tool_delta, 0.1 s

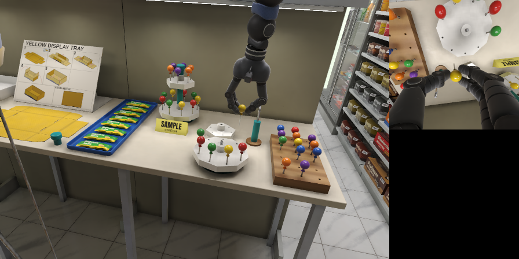R 181 326 799, -3 99 16, -93 -8 36, 15, tips 0 -19 176, 15 18 178, -15 19 178. Base. Camera 464, 2 46 89, 100 -5 0

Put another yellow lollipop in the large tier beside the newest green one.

R522548509500500502486t500511496i500492497m500491497 B500500500
